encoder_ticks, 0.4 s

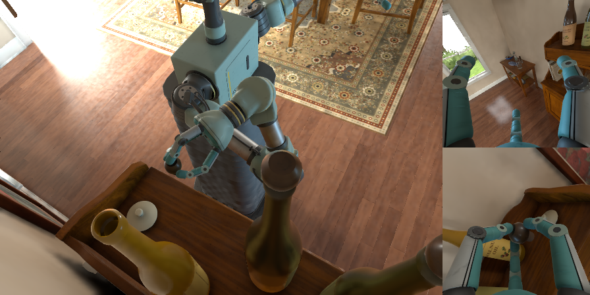R joints 76 10 -1 131 35 117 -67, 224 -465 1488, -35 -92 -15, 5 15 -99, 28, tips 0 -15 144, 23 9 146, -24 10 146. L joints 109 58 -44 127 -130 87 -54, 454 194 1569, 87 -48 -10, -45 -87 21, 142, tips 0 82 147, 71 -41 147, -71 -41 147. Torso joints 497. Camera 537 -654 2057, -36 40 -84, 85 52 -11
2915,2158,2041,3535,2446,3382,1290,28,0,-15,144,23,9,146,-24,10,146,3284,2709,1544,3493,568,3032,1436,142,0,82,147,71,-41,147,-71,-41,147,497

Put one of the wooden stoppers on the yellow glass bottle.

3135,2147,2058,3389,2564,3402,1203,13,0,-13,143,8,6,141,-9,6,141,3284,2709,1544,3493,569,3032,1436,142,0,82,147,71,-41,147,-71,-41,147,497
